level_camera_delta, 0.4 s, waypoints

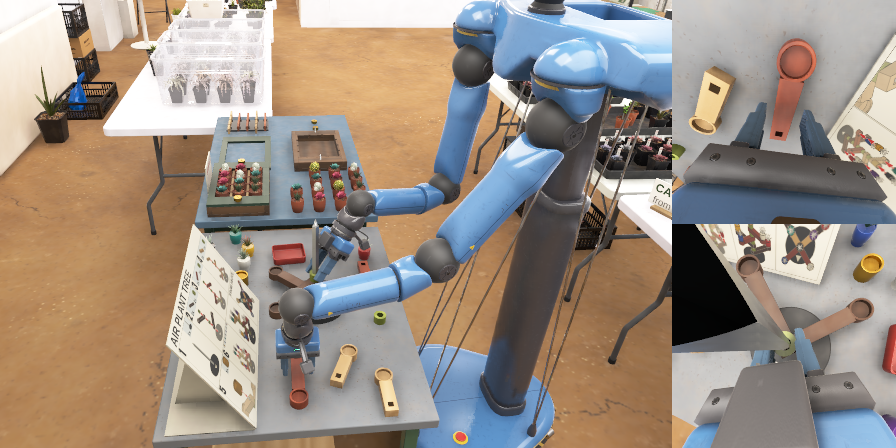R -34 881 1147, -52 78 -35, -56 0 83, 31. L -66 945 871, -1 98 17, -99 0 -11, 48. Base. Camera 989, 1 53 85, 100 -2 0

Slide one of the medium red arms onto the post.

R500501500500499499514 L500526500500500500500 B500500500
